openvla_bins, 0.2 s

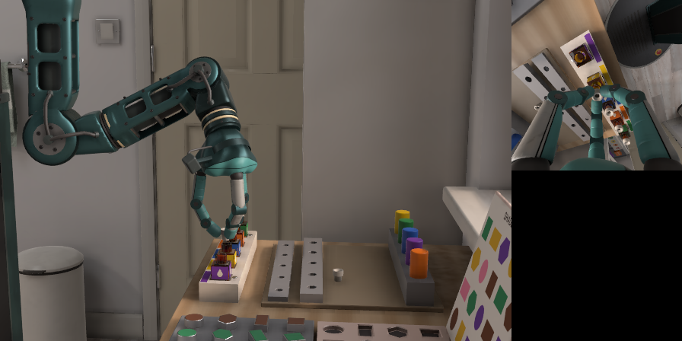R -48 93 1241, 0 98 19, -47 -16 87, 11, tips 0 -13 152, 13 7 152, -13 7 153. Base. Camera 422, 0 -98 -19

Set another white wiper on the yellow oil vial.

128 130 127 128 128 128 1 128 128 128 128 128 128 128 128 128 128 128 128
